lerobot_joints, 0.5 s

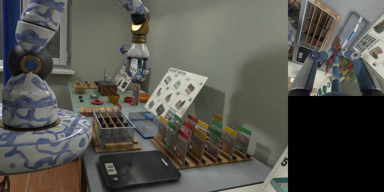R joints -21 11 21 109 -5 57 29, 387 281 235, 4 2 -100, 97 26 4, 4, tips 0 -11 146, 8 5 145, -9 5 146. Torso joints 514. Base. Camera 316 -609 367, 11 97 -21, 99 -10 9
{"j1.pos": -20.8, "j2.pos": 11.0, "j3.pos": 21.4, "j4.pos": 109.2, "j5.pos": -5.2, "j6.pos": 57.2, "j7.pos": 29.4, "grip.pos": 3, "thumb_x.pos": 0.0, "thumb_y.pos": -10.8, "thumb_z.pos": 146.0, "index_x.pos": 8.1, "index_y.pos": 4.5, "index_z.pos": 145.3, "middle_x.pos": -9.3, "middle_y.pos": 5.1, "middle_z.pos": 145.5, "t1.pos": 514.0, "forward.pos": 0.0, "left.pos": 0.0, "turn_left.pos": 0.0}

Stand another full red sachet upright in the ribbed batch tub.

{"j1.pos": -26.1, "j2.pos": 4.2, "j3.pos": 24.4, "j4.pos": 117.5, "j5.pos": -1.7, "j6.pos": 56.6, "j7.pos": 36.6, "grip.pos": 2, "thumb_x.pos": 0.0, "thumb_y.pos": -9.8, "thumb_z.pos": 145.6, "index_x.pos": 7.1, "index_y.pos": 3.6, "index_z.pos": 144.7, "middle_x.pos": -9.0, "middle_y.pos": 4.7, "middle_z.pos": 145.3, "t1.pos": 514.0, "forward.pos": 0.0, "left.pos": 0.0, "turn_left.pos": 0.0}
